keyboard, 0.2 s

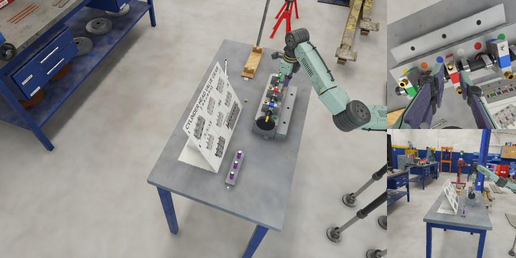R 391 907 939, 0 100 0, -68 0 -74, 25. Base. Camera 1107, -2 80 60, 100 3 0

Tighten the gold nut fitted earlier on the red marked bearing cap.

> a21 r10 w8 q10 x1
